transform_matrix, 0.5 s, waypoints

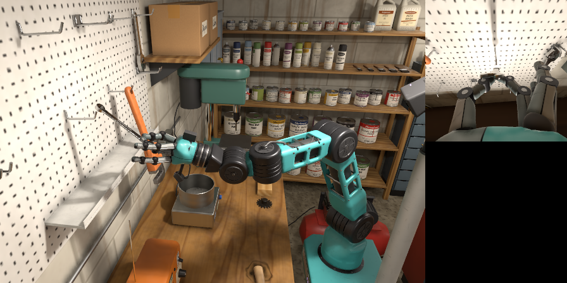R 631 255 572, 96 7 29, -6 100 -6, 0, tips 0 -9 121, 19 65 122, 0 6 122, -19 66 122. Camera 374 890 892, 13 -89 -44, -99 -14 0
matrix: 0.290 -0.056 0.955 0.631 -0.045 0.996 0.072 0.255 -0.956 -0.064 0.286 0.572; gripper: 0.000; thumb: 0.000 -0.009 0.121; index: 0.019 0.065 0.122; middle: 0.000 0.006 0.122; ring: -0.019 0.066 0.122

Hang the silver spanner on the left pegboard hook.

matrix: 0.558 -0.014 0.830 0.682 -0.031 0.999 0.038 0.261 -0.829 -0.047 0.557 0.519; thumb: 0.000 0.015 0.106; middle: 0.000 -0.028 0.096; ring: -0.019 0.067 0.121
